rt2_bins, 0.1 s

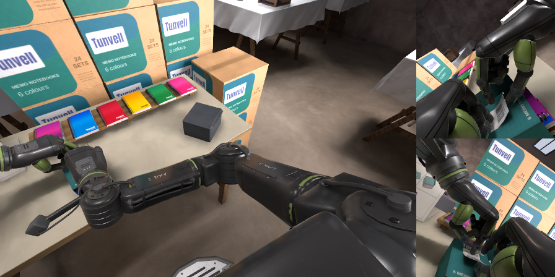R 492 158 889, 58 24 -78, 79 9 61, 6, tips 15 32 124, 16 62 126, 6 44 74, -10 40 66, -21 39 59. L 528 180 874, 11 -33 -94, -30 89 -35, 0, tips 21 -44 80, 17 -48 124, 6 -44 74, -10 -40 66, -22 -39 60. Base. Camera 92 -32 1321, 59 -29 -75, -44 -90 0

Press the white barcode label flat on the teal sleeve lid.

0 126 127 129 128 128 128 239 128 128 128 128 128 128 128 128 128 128 128 128 128 128 128 128 128 128 128 128 128 255 128 128 128 128 128 128 128 128 128 128 128 128 128 128 128 128 128 128
